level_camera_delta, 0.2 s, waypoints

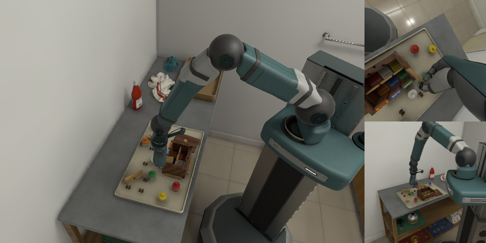R -32 916 702, -3 79 61, -8 60 -79, 0, tips 19 44 123, 19 56 108, 6 44 72. Base. Camera 1047, 4 70 71, 100 -6 0

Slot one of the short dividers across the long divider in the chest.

R542499544501511504500t504521490i501493498m500500500 B500500500
